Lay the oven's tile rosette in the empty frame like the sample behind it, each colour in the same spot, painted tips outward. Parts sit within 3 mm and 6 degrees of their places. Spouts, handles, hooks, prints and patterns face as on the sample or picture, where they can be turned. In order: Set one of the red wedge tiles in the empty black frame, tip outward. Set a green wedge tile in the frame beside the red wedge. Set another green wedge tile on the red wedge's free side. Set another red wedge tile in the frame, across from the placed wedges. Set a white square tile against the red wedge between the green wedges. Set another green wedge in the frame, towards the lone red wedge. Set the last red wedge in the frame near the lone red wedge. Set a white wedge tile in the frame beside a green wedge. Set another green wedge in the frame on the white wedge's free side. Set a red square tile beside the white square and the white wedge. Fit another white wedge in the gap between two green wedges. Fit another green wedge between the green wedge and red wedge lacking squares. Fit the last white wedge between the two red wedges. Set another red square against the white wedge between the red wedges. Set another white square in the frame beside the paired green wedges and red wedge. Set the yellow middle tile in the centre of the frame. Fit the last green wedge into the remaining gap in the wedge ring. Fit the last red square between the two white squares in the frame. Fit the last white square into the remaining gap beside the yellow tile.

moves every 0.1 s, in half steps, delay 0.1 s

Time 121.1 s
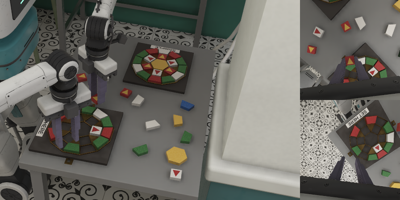C542 R461738469500600500581500558037e403674421 L476747522500600501571501430030e484664598

L492514428498488498500e474508435
L497512454498492500500
L500508480
hold
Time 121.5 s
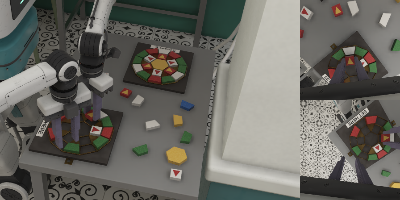C542 R461738469500600500581500558037e403674421 L474750508499600500577501436030e478667582

hold
hold
L502500500
L502506500
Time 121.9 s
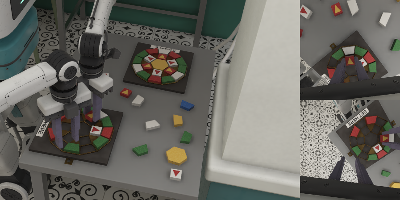C542 R461738469500600500581500558037e403674421 L474750508500600500577500436030e478668582

L500516500
L500522500
L500522500
L500514500
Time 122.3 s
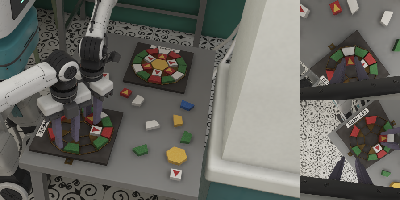C542 R461738469500600500581500558037e403674421 L474754508500600500577500436030e478669581

L500506500
hold
hold
L500500500
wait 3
L500500500500500500510
L500500500500500500505
hold
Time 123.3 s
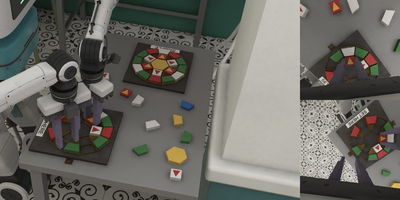C542 R461738469500600500581500558037e403674421 L474755508500600500577500436030e478670581

hold
hold
hold
hold
hold
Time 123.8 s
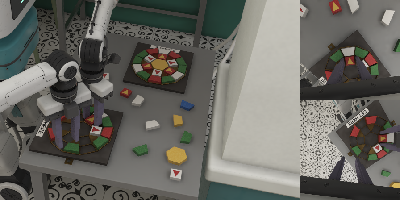C542 R461738469500600500581500558037e403674421 L474755508500600500577500436040e478670581

hold
hold
L500496500
L500486500
L505472507
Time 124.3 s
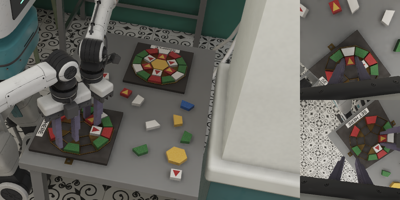C542 R461738469500600500581500558037e403674421 L474754508500600500577500436035e478670581

L517460528
R507502505500506500500 L534448552500498500540
R526504517498522500500 L554434580500498500540
R548508533498542500500 L566436601500500500540e526456602
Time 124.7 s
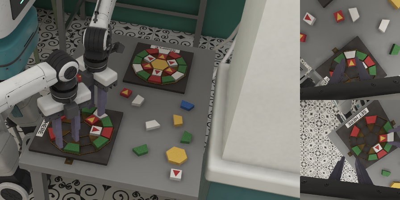C542 R462738470500600500584500555037e406675422 L479744516500600500577500437035e482663593

R574512550500562500500 L571464610502502500540e520474604
R592514562500578498500 L573490610502500500540e512490605
R598516567500586498500 L573502610502500502540e506500600
R601516569500586498500 L574500612500500502540e499502597
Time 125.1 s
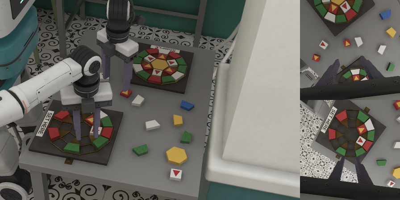C542 R479741481500600499600500509037e428679431 L495737540501600500577499436079e485660617

R601514569502586498500 L572500612500500500538e493500593
R601516571502588498500 L571500610502500500500
R603518569500588498500 L573500610
R598524565500584498500 L571502606
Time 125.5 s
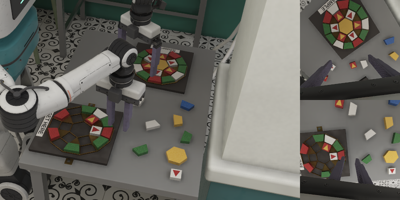C542 R500744496499600500584501446037e448682448 L511737564500600500577500436128e483661636

R590528560500576496500 L564500595
R574532550500564496500 L551500577e486498538
R552532532500546496500 L535500556
R532526518500528498500 L522498534
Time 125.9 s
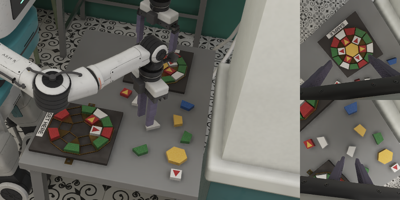C542 R517749507499600499549500413037e457683463 L522738582500600500577500436128e481662644

R515514506 L510500515
R506504501502502498500 L502500504
hold
hold
